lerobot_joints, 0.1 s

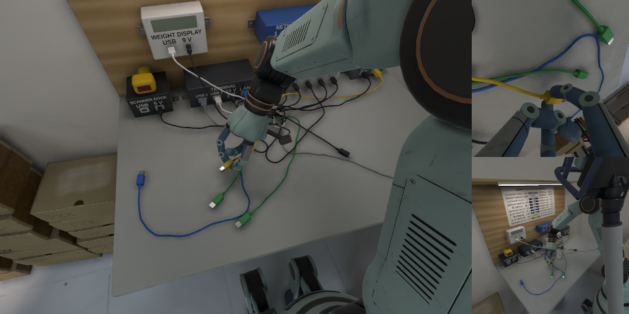R joints -2 9 111 29 65 -132, 356 125 895, -23 44 -87, -40 77 50, 19, tips 0 28 102, 12 1 145, -12 2 145. Torso joints 133. Base. Head -15 56. Camera 55 192 1371, 54 -14 -83, -26 -97 0
{"j1.pos": -1.9, "j2.pos": 8.8, "j3.pos": 111.3, "j4.pos": 29.2, "j5.pos": 65.1, "j6.pos": -132.3, "grip.pos": 13, "thumb_x.pos": 0.0, "thumb_y.pos": 28.1, "thumb_z.pos": 101.6, "index_x.pos": 12.0, "index_y.pos": 1.3, "index_z.pos": 144.9, "middle_x.pos": -12.3, "middle_y.pos": 1.6, "middle_z.pos": 144.7, "t1.pos": 133.2, "forward.pos": 0.0, "left.pos": 0.0, "turn_left.pos": 0.0, "pan.pos": -14.9, "tilt.pos": 55.9}

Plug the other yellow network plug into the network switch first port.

{"j1.pos": 0.6, "j2.pos": 5.1, "j3.pos": 114.2, "j4.pos": 33.0, "j5.pos": 61.8, "j6.pos": -125.1, "grip.pos": 3, "thumb_x.pos": 0.0, "thumb_y.pos": 28.5, "thumb_z.pos": 101.6, "index_x.pos": -6.5, "index_y.pos": -1.4, "index_z.pos": 135.9, "middle_x.pos": 6.9, "middle_y.pos": -1.7, "middle_z.pos": 134.7, "t1.pos": 133.2, "forward.pos": -0.1, "left.pos": 0.0, "turn_left.pos": 0.0, "pan.pos": -14.9, "tilt.pos": 55.9}
